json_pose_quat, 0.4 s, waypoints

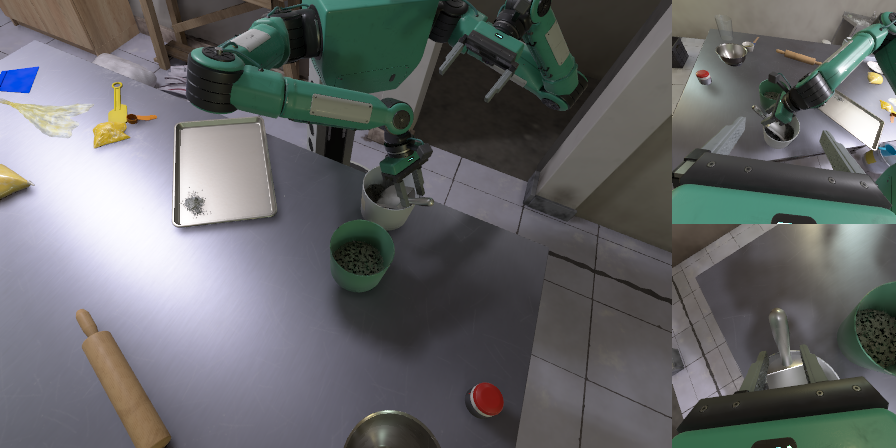R 571 -66 1044, 49 22 -84, 37 -93 -3, 46. L 456 64 1267, 38 -75 -54, -88 -47 4, 110. Camera 1037 -502 1786, -50 25 -83, 34 94 8
{"right": {"position": [0.571, -0.066, 1.044], "rotation": [0.067, -0.943, -0.179, -0.272], "gripper": 0.046}, "left": {"position": [0.456, 0.064, 1.267], "rotation": [0.260, 0.758, -0.443, 0.402], "gripper": 0.110}}

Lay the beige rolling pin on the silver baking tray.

{"right": {"position": [0.570, -0.068, 1.044]}, "left": {"position": [0.455, 0.064, 1.267]}}
